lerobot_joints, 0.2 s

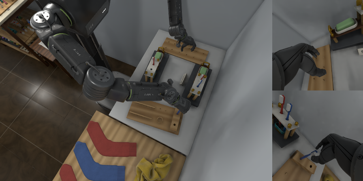R joints 85 25 -121 67 63 -29 58, 660 -149 190, 0 1 -100, 98 18 0, 15, tips 13 20 105, 13 58 105, 5 37 62, -8 34 56, -18 33 50. L joints 79 40 -125 88 32 -55 115, 555 269 122, 0 0 -100, -87 -50 0, 50, tips 12 -8 105, 20 -71 105, 5 -71 106, -8 -34 55, -18 -32 50. Torso joints 923. Base. Camera 613 -443 978, -25 32 -92, 88 46 -8
{"right_j1.pos": 84.7, "right_j2.pos": 25.2, "right_j3.pos": -121.3, "right_j4.pos": 66.7, "right_j5.pos": 62.7, "right_j6.pos": -29.2, "right_j7.pos": 57.8, "right_grip.pos": 18, "right_thumb_x.pos": 12.5, "right_thumb_y.pos": 20.3, "right_thumb_z.pos": 104.5, "right_index_x.pos": 13.0, "right_index_y.pos": 58.2, "right_index_z.pos": 105.3, "right_middle_x.pos": 5.3, "right_middle_y.pos": 36.8, "right_middle_z.pos": 62.1, "right_ring_x.pos": -8.1, "right_ring_y.pos": 33.7, "right_ring_z.pos": 55.6, "right_little_x.pos": -17.8, "right_little_y.pos": 33.1, "right_little_z.pos": 50.1, "left_j1.pos": 78.6, "left_j2.pos": 40.1, "left_j3.pos": -124.6, "left_j4.pos": 88.0, "left_j5.pos": 32.4, "left_j6.pos": -54.6, "left_j7.pos": 115.3, "left_grip.pos": 62, "left_thumb_x.pos": 12.5, "left_thumb_y.pos": -7.8, "left_thumb_z.pos": 104.6, "left_index_x.pos": 19.5, "left_index_y.pos": -70.7, "left_index_z.pos": 105.1, "left_middle_x.pos": 4.9, "left_middle_y.pos": -70.6, "left_middle_z.pos": 105.6, "left_ring_x.pos": -8.0, "left_ring_y.pos": -34.1, "left_ring_z.pos": 55.4, "left_little_x.pos": -17.9, "left_little_y.pos": -32.4, "left_little_z.pos": 49.6, "t1.pos": 923.1, "forward.pos": 0.0, "left.pos": 0.0, "turn_left.pos": 0.0}

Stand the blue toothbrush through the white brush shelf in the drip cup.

{"right_j1.pos": 83.4, "right_j2.pos": 24.7, "right_j3.pos": -121.1, "right_j4.pos": 65.4, "right_j5.pos": 61.9, "right_j6.pos": -28.4, "right_j7.pos": 58.1, "right_grip.pos": 18, "right_thumb_x.pos": 12.7, "right_thumb_y.pos": 20.3, "right_thumb_z.pos": 104.5, "right_index_x.pos": 13.0, "right_index_y.pos": 58.3, "right_index_z.pos": 105.3, "right_middle_x.pos": 5.2, "right_middle_y.pos": 36.2, "right_middle_z.pos": 61.5, "right_ring_x.pos": -8.1, "right_ring_y.pos": 34.3, "right_ring_z.pos": 54.9, "right_little_x.pos": -17.9, "right_little_y.pos": 33.4, "right_little_z.pos": 49.7, "left_j1.pos": 78.6, "left_j2.pos": 40.1, "left_j3.pos": -124.6, "left_j4.pos": 88.0, "left_j5.pos": 32.4, "left_j6.pos": -54.7, "left_j7.pos": 115.3, "left_grip.pos": 63, "left_thumb_x.pos": 12.5, "left_thumb_y.pos": -7.6, "left_thumb_z.pos": 104.4, "left_index_x.pos": 19.5, "left_index_y.pos": -70.9, "left_index_z.pos": 105.1, "left_middle_x.pos": 4.9, "left_middle_y.pos": -70.8, "left_middle_z.pos": 105.6, "left_ring_x.pos": -8.1, "left_ring_y.pos": -34.1, "left_ring_z.pos": 54.9, "left_little_x.pos": -17.7, "left_little_y.pos": -32.4, "left_little_z.pos": 49.6, "t1.pos": 923.2, "forward.pos": 0.0, "left.pos": -0.1, "turn_left.pos": 0.0}
